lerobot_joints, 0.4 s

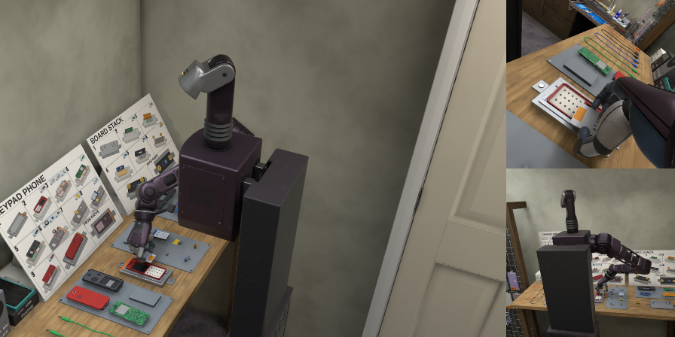R joints 30 50 -70 107 83 -54 -50, 291 -97 893, -18 -1 -98, -7 100 0, 20, tips 14 16 91, 14 60 92, 5 37 57, -8 35 51, -18 33 47. Torso joints 829. Base. Camera -373 1086 2077, 25 -81 -53, -93 -34 9
{"j1.pos": 30.2, "j2.pos": 50.3, "j3.pos": -70.3, "j4.pos": 107.1, "j5.pos": 82.9, "j6.pos": -54.0, "j7.pos": -50.4, "grip.pos": 24, "thumb_x.pos": 14.1, "thumb_y.pos": 16.2, "thumb_z.pos": 90.9, "index_x.pos": 13.8, "index_y.pos": 59.8, "index_z.pos": 91.9, "middle_x.pos": 5.0, "middle_y.pos": 37.0, "middle_z.pos": 57.4, "ring_x.pos": -8.1, "ring_y.pos": 34.9, "ring_z.pos": 51.1, "little_x.pos": -18.1, "little_y.pos": 33.1, "little_z.pos": 46.9, "t1.pos": 829.2, "forward.pos": 0.0, "left.pos": 0.0, "turn_left.pos": 0.0}

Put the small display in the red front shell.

{"j1.pos": 30.7, "j2.pos": 45.0, "j3.pos": -70.4, "j4.pos": 101.6, "j5.pos": 83.0, "j6.pos": -54.4, "j7.pos": -47.1, "grip.pos": 19, "thumb_x.pos": 13.6, "thumb_y.pos": 18.4, "thumb_z.pos": 89.7, "index_x.pos": 14.1, "index_y.pos": 55.3, "index_z.pos": 90.6, "middle_x.pos": 5.0, "middle_y.pos": 37.0, "middle_z.pos": 57.3, "ring_x.pos": -8.5, "ring_y.pos": 34.5, "ring_z.pos": 51.1, "little_x.pos": -17.9, "little_y.pos": 33.1, "little_z.pos": 46.9, "t1.pos": 829.3, "forward.pos": 0.0, "left.pos": 0.0, "turn_left.pos": 0.0}
